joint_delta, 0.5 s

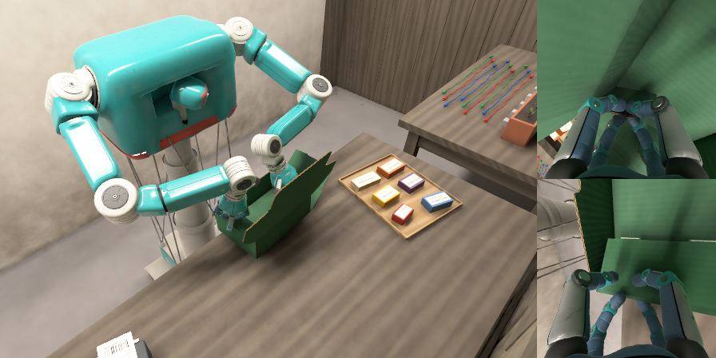R joints 59 21 -62 87 75 -100 113, 376 -64 864, -28 -3 -96, 73 -66 -19, 39, tips 0 -23 121, 19 0 119, 0 29 123, -11 0 114. L joints 56 32 -74 105 -141 98 -16, 439 152 844, 34 25 -91, -7 -96 -29, 1, tips 0 8 117, 10 0 120, 0 -7 118, -7 0 119. Torso joints 489. Base. Camera 992 -467 1676, -55 50 -67, 69 73 -2

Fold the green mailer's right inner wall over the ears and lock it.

R495498497498496507494496t500494502i517500506m500499500r466500512 L498498500496502495499499t500479482i465500465m500532467r532500467 B500500500
